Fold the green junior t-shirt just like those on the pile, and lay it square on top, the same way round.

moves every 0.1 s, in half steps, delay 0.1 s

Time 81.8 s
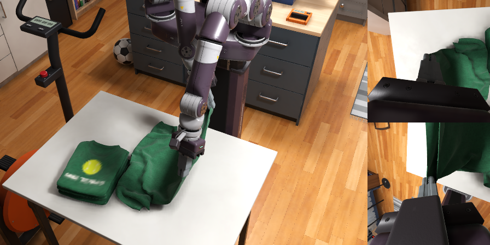C544 R525744518536588470408539507002e494629562 L496744442486594468423510563002e526639502

R511502496 L511504499
hold
hold
hold
R499500503500502500500
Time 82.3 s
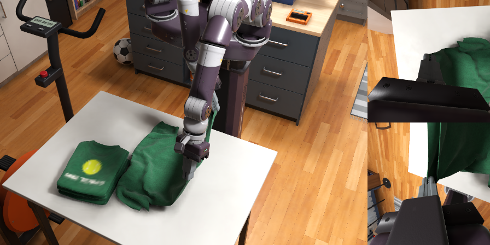C544 R528745517536588470409540507002e495631560 L499746440487594468423511563002e527640501

hold
L498496501
hold
hold
hold
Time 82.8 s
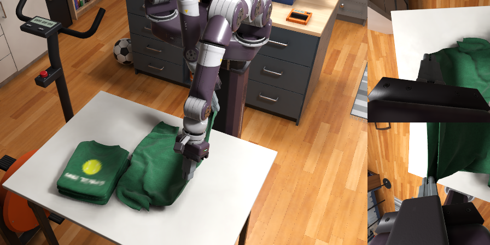C544 R528745517536588470409540508002e496631561 L498745440487594468423511563002e527640501

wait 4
R502498503 L499498503500498500500
R509502500 L507500501
R519506494499500498500 L516504496500498500500
R532510487 L529510491500496500500
R541514484498500497500 L538514486499494498500
R550516479 L545516482499492498500
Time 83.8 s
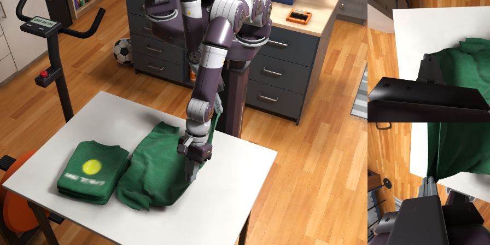C544 R532747515537588470409541507002e498633559 L502747439487594468422510561002e529641499

R555518476500502496500 L549516482499490498500
R557520475499502494500 L551518481499490498500
R559520474 L553518480499492498500
R559518474497500495500 L550518479499492498500
R557518475497500495500 L552520478497492499500
